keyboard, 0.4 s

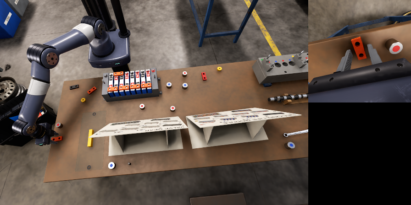R -642 881 217, 0 100 0, -17 0 99, 42. Base. Camera 1756, -6 90 44, 100 7 0

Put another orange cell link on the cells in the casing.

> f9
